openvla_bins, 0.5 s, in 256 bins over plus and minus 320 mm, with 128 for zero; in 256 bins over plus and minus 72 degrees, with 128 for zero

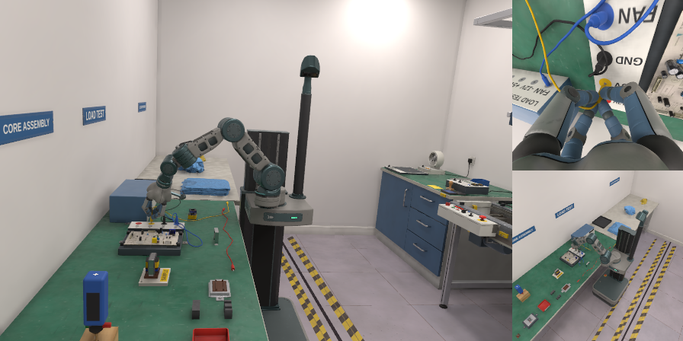R -454 184 1645, -42 79 45, -63 10 -77, 1, tips 0 -10 157, 19 0 158, 0 10 157, -6 0 158. Base. Camera 607, 6 -98 -18

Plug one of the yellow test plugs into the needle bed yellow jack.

127 129 128 125 129 123 0 128 133 125 121 128 123 128 121 123 134 128 122 128 128 128
